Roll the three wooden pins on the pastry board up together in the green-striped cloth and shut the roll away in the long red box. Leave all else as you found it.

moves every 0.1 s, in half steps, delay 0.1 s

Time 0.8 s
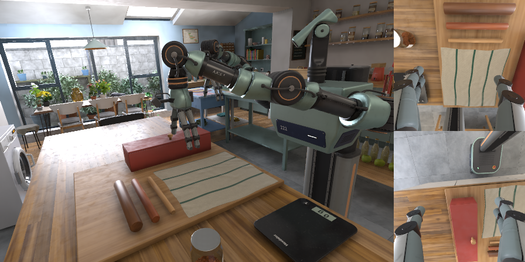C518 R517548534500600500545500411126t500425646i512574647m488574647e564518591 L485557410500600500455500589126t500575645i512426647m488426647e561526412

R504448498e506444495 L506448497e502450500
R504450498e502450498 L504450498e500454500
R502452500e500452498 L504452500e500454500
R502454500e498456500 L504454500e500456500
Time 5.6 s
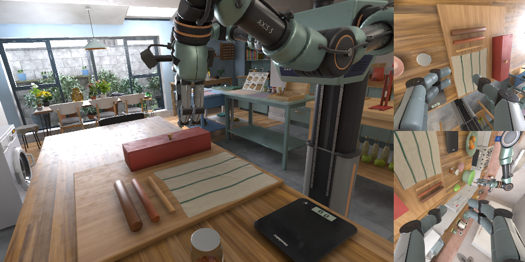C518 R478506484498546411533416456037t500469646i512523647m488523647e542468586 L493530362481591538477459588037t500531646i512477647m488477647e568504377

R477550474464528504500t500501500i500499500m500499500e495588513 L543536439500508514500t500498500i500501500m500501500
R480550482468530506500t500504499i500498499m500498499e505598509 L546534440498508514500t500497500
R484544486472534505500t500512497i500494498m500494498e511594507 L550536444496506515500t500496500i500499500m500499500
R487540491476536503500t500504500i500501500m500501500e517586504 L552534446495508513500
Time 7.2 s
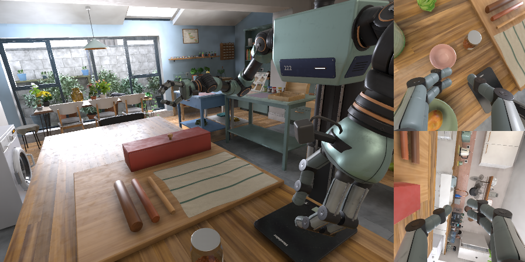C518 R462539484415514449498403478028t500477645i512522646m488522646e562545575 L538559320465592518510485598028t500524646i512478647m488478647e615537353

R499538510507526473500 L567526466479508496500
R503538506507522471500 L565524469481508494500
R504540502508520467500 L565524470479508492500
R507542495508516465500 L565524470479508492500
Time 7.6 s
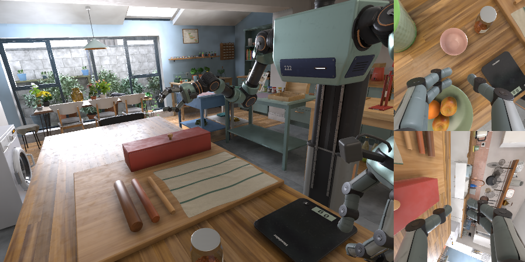C518 R462547485412531464477406475028t500477645i512522646m488522646e566558559 L551564313468595507514497599028t500524646i512478647m488478647e631537350

R513544488510512463500 L565522469479506492500
R516542482510508461500 L563520469479506490500
R521538475509504459500 L563518471477508489500
R525536473509502457500 L561516471477508489500
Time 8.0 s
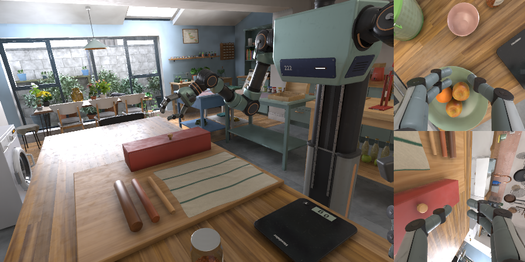C518 R465558482423559476447420472028t500477645i512522646m488522646e564565540 L566570305475597491521514597028t500524646i512478647m488478647e646534348

R529532471509498457500 L559514469479508488500
R532524466509494457500 L557512469476508487500
R533516468510492461500 L549508474479508488500
R531510472508492465500 L542506477481508490500
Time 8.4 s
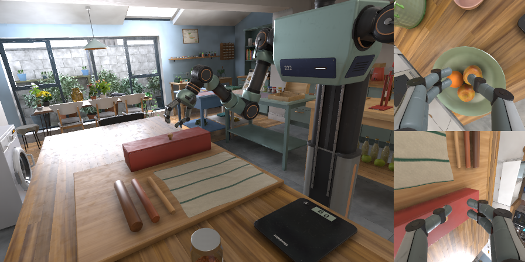C518 R472565475446581479426442465028t500477645i512522646m488522646e558566522 L578574297484596476529528592028t500524646i512478647m488478647e658526346

R524504481507494473500 L530502484487506491500
R517500490504496483500 L519500492491504495500
R508500497501498492500 L510498499
hold
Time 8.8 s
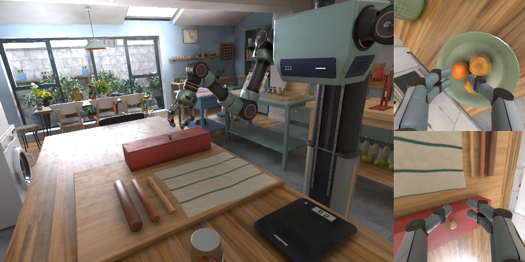C518 R477566471461590481419457459028t500477645i512522646m488522646e554564512 L584575294487594469534534588028t500524646i512478647m488478647e664520345

hold
R502498504500500500500
hold
hold
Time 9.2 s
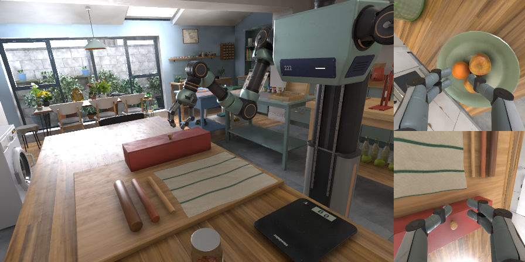C518 R477566471462591481419458459028t500477645i512522646m488522646e553563511 L584575294487594469534534588028t500524646i512478647m488478647e664519345

hold
R500498504 L502496504
R501498506 L505494506
L505494506
hold
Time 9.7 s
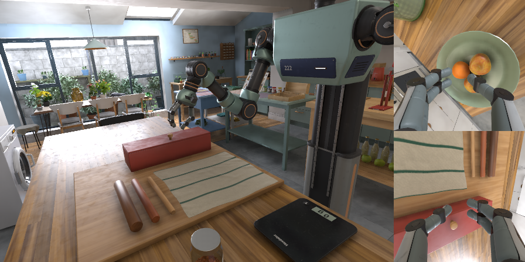C518 R477566471462591481419457459028t500477645i512522646m488522646e553563512 L584574294487594469534534588028t500524646i512478647m488478647e665519345

R500498504
hold
hold
B500497494
B501491483
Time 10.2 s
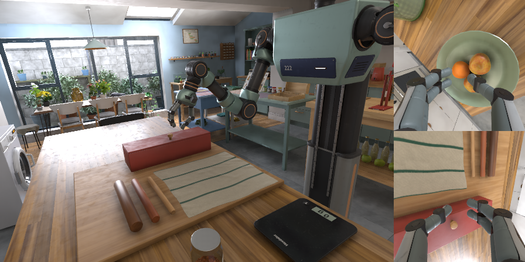C518 R477566471462591481419458459028t500477645i512522646m488522646e553563512 L584574294487594469534534588028t500524646i512478647m488478647e665518345

B502484470
B502477459
B502471448
B502466439
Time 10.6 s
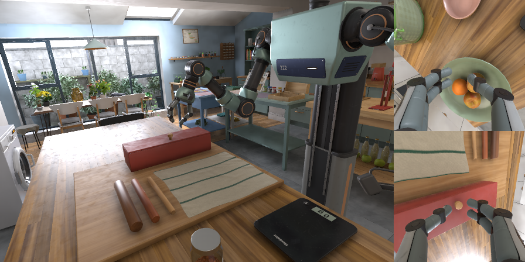C518 R473566491460591485416457467028t500477645i512522646m488522646e553563523 L563575305484594470542534584028t500524646i512478647m488478647e651518347

B502462431
B502460428
B502458423
B502458422
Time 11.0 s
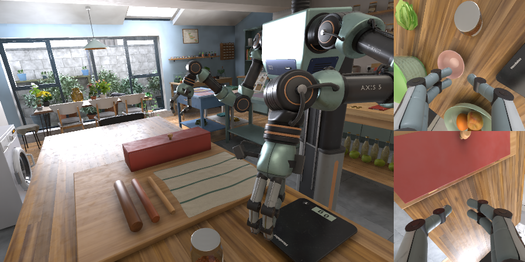C518 R472566538458591494411458486028t500477645i512522646m488522646e557563551 L521574337478594474559534573028t500524646i512478647m488478647e618518359

B502459424
B502460426
B502462429
B502465436
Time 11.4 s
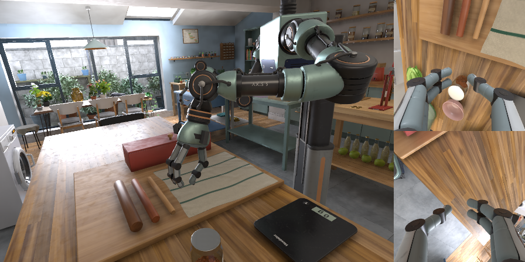C518 R482566587458591503410458506028t500477645i512522646m488522646e567563580 L484574380473594479574534558028t500524646i512478647m488478647e584518379

B502470444
B502476456
B501482466
B501488478
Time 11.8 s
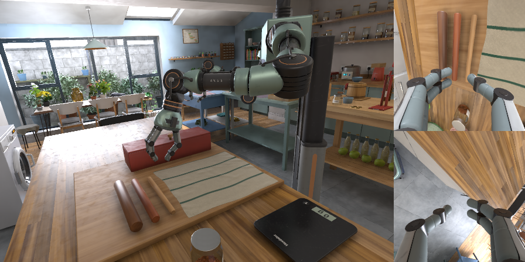C518 R495567619458591509412457520028t500477645i512522646m488522646e579563600 L466574414470594484582534546028t500524646i512478647m488478647e562518400

L503500494
L503500494500500500500
hold
hold
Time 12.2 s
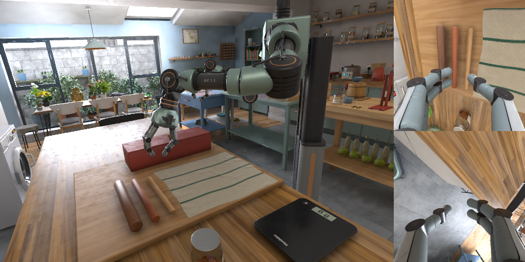C518 R498566624459590511412457522028t500477645i512522646m488522646e583563604 L463574419470594484583534544028t500524646i512478647m488478647e557518405

hold
hold
L504504500502500496500
L501520492505498489500
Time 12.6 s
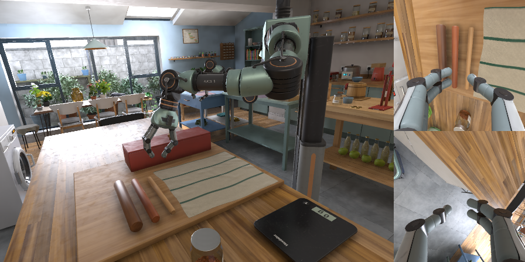C518 R498566623459591511412457522028t500477645i512522646m488522646e582563604 L463574419470594484583534544028t500524646i512478647m488478647e557518405

L496544484510498481500
L494564481513498474500
L494584483515498470500
L494594487515498472500
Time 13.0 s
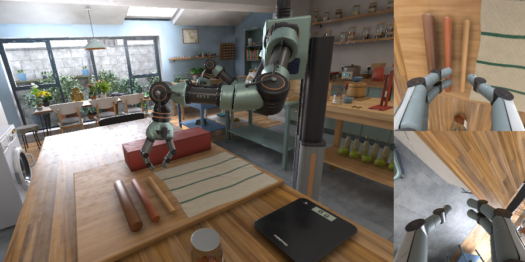C518 R498566623459591511412457522028t500477645i512522646m488522646e582563604 L462586415486599492586516548028t500524646i512478647m488478647e552530413

L499586494508500483500
L504572498501500492500
L506552499
L504536500
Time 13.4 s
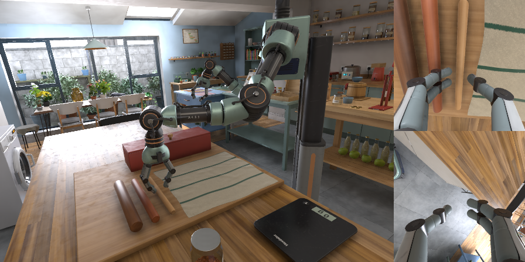C518 R498566623459591511412458522028t500477645i512522646m488522646e582563604 L462604414498600498587503548028t500524646i512478647m488478647e543539426

L504520500500500502500
hold
hold
hold
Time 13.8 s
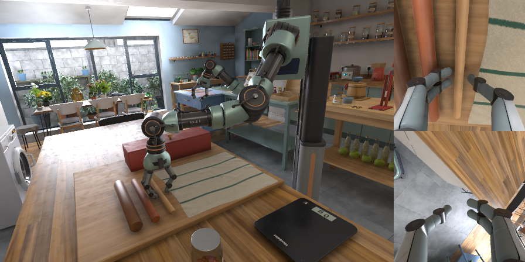C518 R498566623459591511412457522028t500477645i512522646m488522646e582563604 L462608414497600498587503548028t500524646i512478647m488478647e542541428

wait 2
L502498500
L502504498
L502508498
L502508500
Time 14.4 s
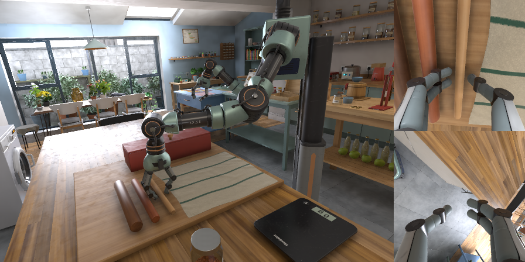C518 R498566623459591511412457522028t500477645i512522646m488522646e582563604 L462609414497600498587503548028t500524646i512478647m488478647e542541428

L502508502
L502496502
hold
hold
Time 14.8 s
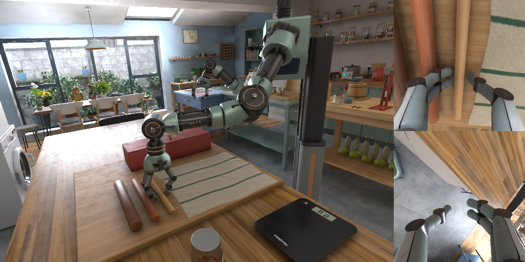C518 R498566624459590511412457522028t500477645i512522646m488522646e582563604 L462609414497600498587503548028t500523645i512478647m488478647e541541429

hold
hold
hold
Lt500495500i500505500m500505500
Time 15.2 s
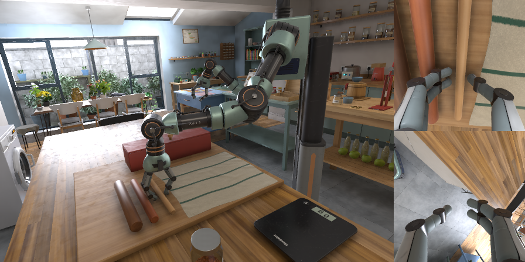C518 R498566623459591511412457522028t500477645i512522646m488522646e582563604 L462609414497600498587503548028t500523646i512478647m488478647e542541429

hold
Lt500495500i500505500m500505500
Lt500495500i500505500m500505500
Lt500498500i500501500m500501500
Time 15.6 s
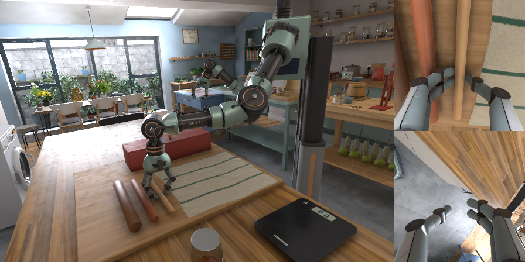C518 R498566623459591511412457522028t500477645i512522646m488522646e582563604 L462609413497600498587503548018t500518646i512483647m488483647e542541429

Lt500494498i500504499m500504499
Lt500490496i500508497m500508497
Lt500486494i500511496m500511496
hold
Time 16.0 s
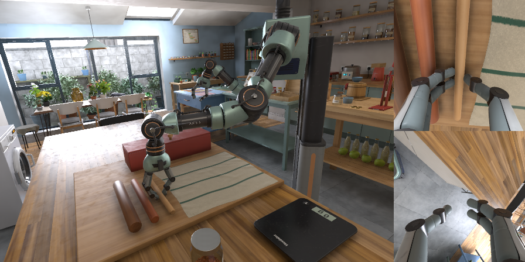C518 R498566623459591511412457522028t500477645i512522646m488522646e582563604 L462609413497600498587504548013t500515645i512485646m488485646e542541429

Li500511496
Lm500510496
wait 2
L511484505
L521474510
